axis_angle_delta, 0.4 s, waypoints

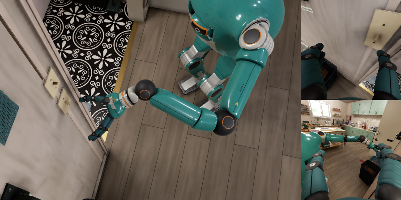R 442 -204 1231, -6 100 -7, 98 7 16, 126, tips 0 -75 146, 12 74 147, -12 74 147. L 740 149 1056, 89 -22 -39, -24 -97 0, 126, tips 0 75 145, 12 -74 147, -12 -74 147. Camera 755 631 2309, -18 -32 -93, -85 53 -2

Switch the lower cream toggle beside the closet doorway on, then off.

right position: 0.0 0.0 0.0
left position: 2.4 0.0 -1.4; rotation: -0.48 0.52 0.70 0.7
